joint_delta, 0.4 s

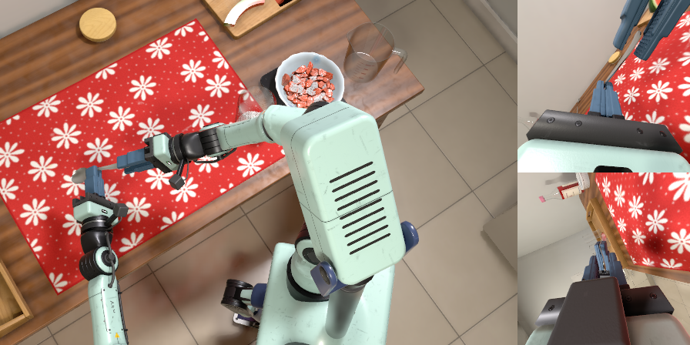R joints 10 0 -11 131 115 34 -58, 407 -252 204, 86 31 -40, -42 -1 -91, 22. L joints 14 73 68 85 138 -5 -101, 478 -223 178, 33 -93 -15, -58 -7 -81, 3. Torso joints 266. Camera 128 215 1658, -1 -33 -94, -98 -19 8

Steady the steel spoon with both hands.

R500504500500510505489478 L500501501500500499500497
